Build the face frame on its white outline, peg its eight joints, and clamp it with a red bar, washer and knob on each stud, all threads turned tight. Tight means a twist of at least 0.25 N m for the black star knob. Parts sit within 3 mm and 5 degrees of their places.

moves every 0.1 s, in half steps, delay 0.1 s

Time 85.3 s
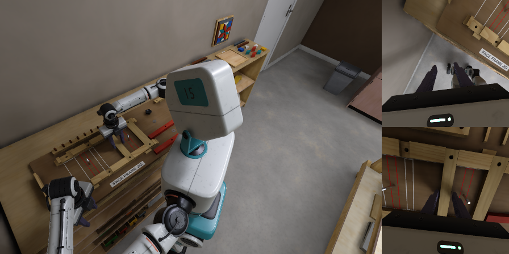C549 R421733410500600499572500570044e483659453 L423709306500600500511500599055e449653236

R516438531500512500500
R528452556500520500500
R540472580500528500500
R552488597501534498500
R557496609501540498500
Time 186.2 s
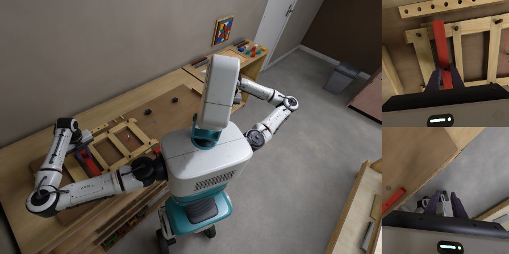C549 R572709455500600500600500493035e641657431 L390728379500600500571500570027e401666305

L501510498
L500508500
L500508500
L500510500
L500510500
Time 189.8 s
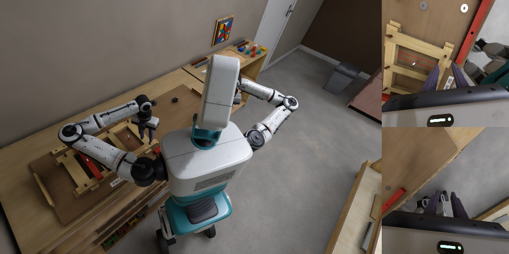C549 R572709455500600500600500493035e641657431 L469718412499600499593500462040e406658372

L617502551501548498500
L606510544501544498500
L585524536502536499500
L559538527502526499500e545514541
L533546517502514499500e523518521
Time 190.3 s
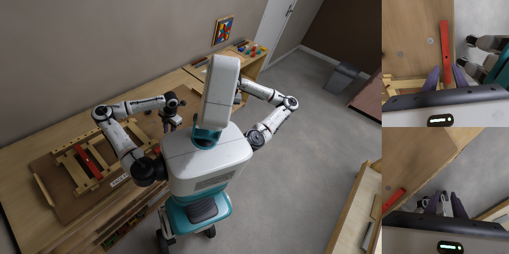C549 R572709455500600500600500493035e641657431 L494722422499600499573500432040e423659393

L514544508501506498500e508524508
L503532503501502498500e498516499
L499520502e496508499
hold
hold
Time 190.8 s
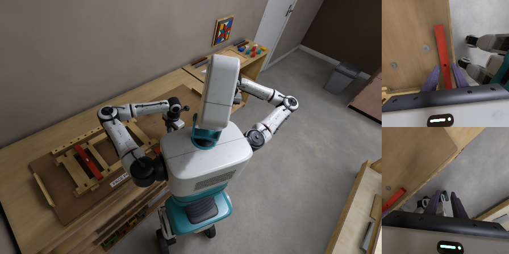C549 R571709455500600500600500493035e641656431 L497730423500600500570500428040e427663396

hold
hold
hold
L499510502
L499520502
L499530502
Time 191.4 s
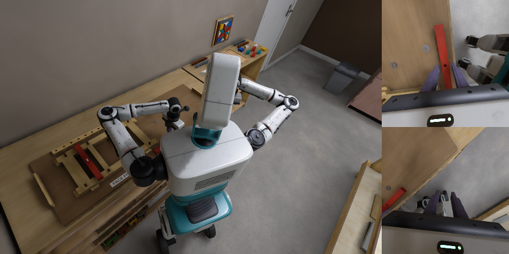C549 R572709455500600500600500493035e642656431 L497732423500600500570500429040e427664396

L500534500
L500530500
L500522500
L500512500
hold
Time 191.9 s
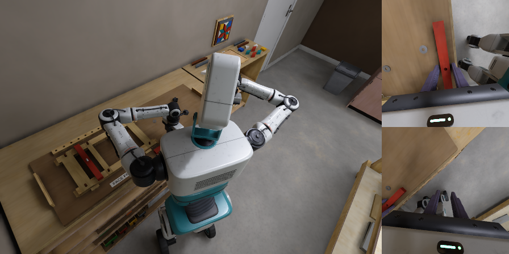C549 R572709455500600500600500493035e642656431 L496739424500600500570500429040e427668396

hold
L500500500500500500460
hold
hold
hold
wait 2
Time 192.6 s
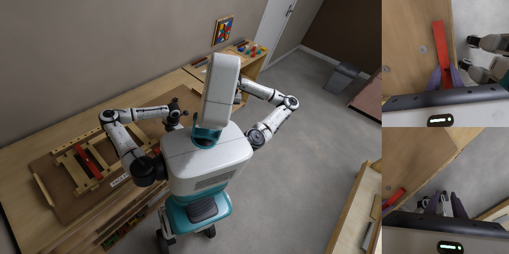C549 R572709455500600500600500493035e642656431 L496739424500600500570500429027e427668396

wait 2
L500490500
L498476499
L498456499
L496442501500504500500
L481438501500514500500
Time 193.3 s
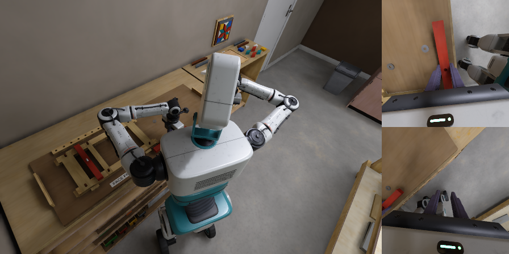C549 R572709455500600500600500493035e642656431 L496731424500600500569500428027e426664396

L465446499500524500500
L445464497500538500500
L428482497500552500500
L416492497500560500500e447496444
L412498496499562502500
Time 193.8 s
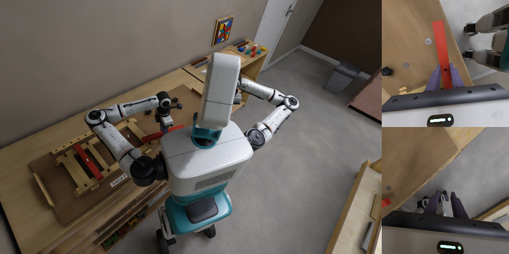C549 R572709455500600500600500493035e642656431 L482722423501600500540500409027e418661388

L410500496499564502500
L410500496500566500500
L409500498500566500500
L409500498499564502500
L409500498501564502500
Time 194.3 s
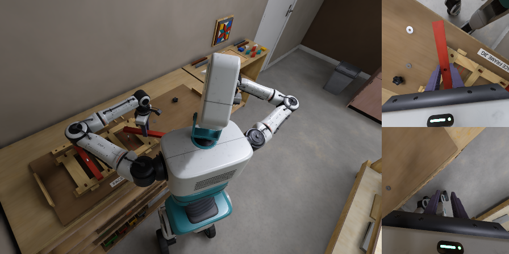C549 R571709455500600500600500493035e642656431 L457722422501600500480500402027e405663371

L411500498502564501500
L422500497500558500500
L435502496499548502500e489496466
L455506498499534502500
L471506498499520502500
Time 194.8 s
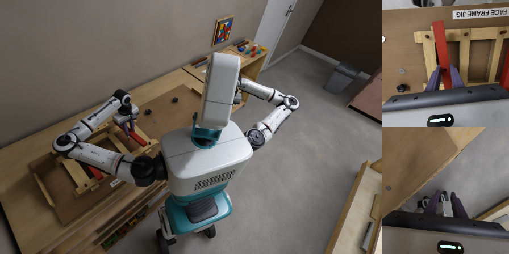C549 R571709455500600500600500493035e642656431 L435723421500600500434500425027e399664357

L487506501500510500500
L496504501
hold
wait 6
L502500501
L502504499
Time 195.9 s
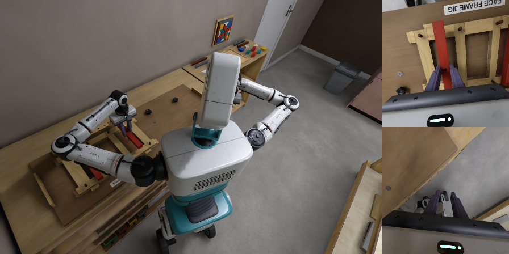C549 R572709455500600500600500493035e642656431 L433724421500600500429500430027e398664355

L501508498
L501508498
L500508500
L500510500
L500510500
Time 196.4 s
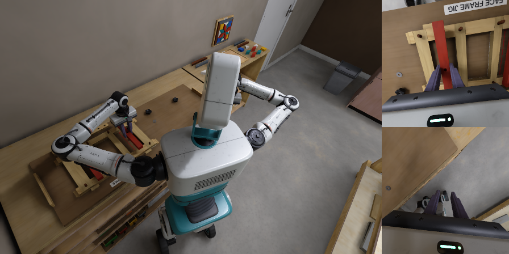C549 R572709455500600500600500493035e642656431 L433726421500600500429500430027e398665355

L500510500
L500510500
L500510500
L500508500
L500508500
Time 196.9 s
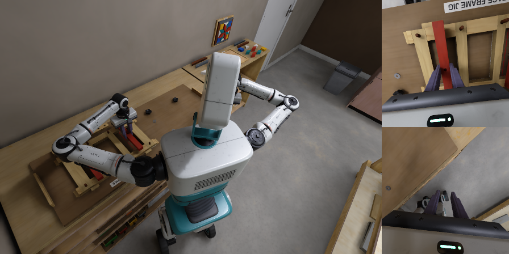C549 R572709455500600500600500493035e642656431 L433729421500600500429500430027e398666355

L500510500
L500510500
L500510500
L501510498
L500508500
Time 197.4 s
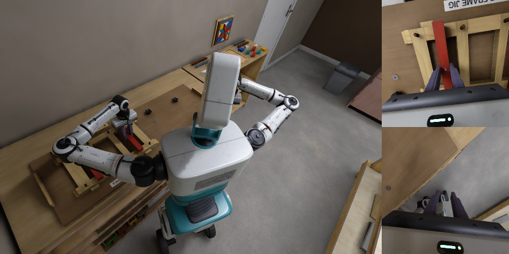C549 R572709455500600500600500493035e642656431 L433732421501600500429500430027e398667355

L500508500
L500510500
L500510500
L500506500
L500502500
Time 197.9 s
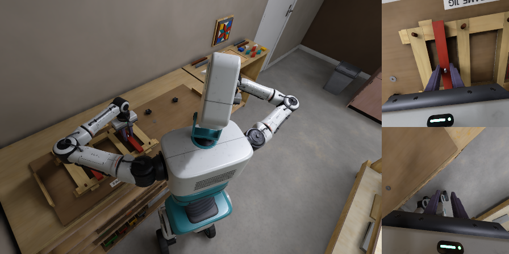C549 R572709455500600500600500493035e642656431 L433734421500600500429500430027e398668355

hold
hold
L500500500500500500510
hold
hold
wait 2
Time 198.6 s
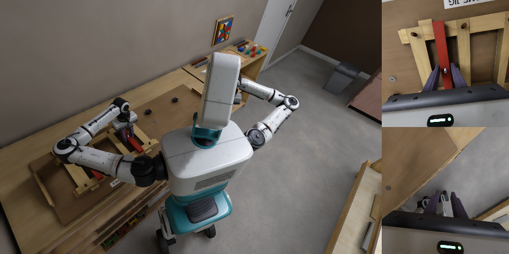C549 R572709455500600500600500493035e642656431 L433735421500600500429500430038e398668354

hold
L500496500
L500486500
L502468501
L503452503
L512446516
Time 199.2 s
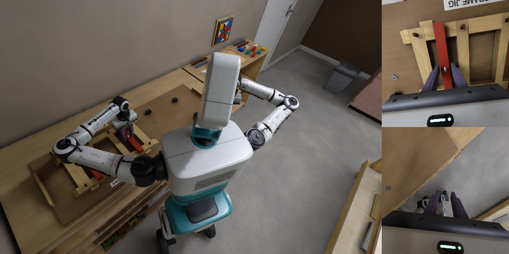C549 R572709455500600500600500493035e642656431 L433731421500600500429500430037e398667355

Re500500500 L524448532e514474541
L540462550
L554480569
L563494582
L568498585
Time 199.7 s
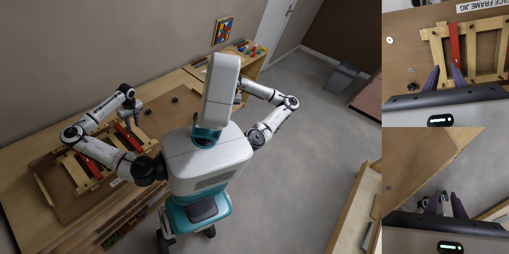C549 R572709455500600500600500493035e642656431 L444720434500600500429500430037e406662374

L570500586
L567502587e569492581
L561510579e570494571
L552522566
L537534547
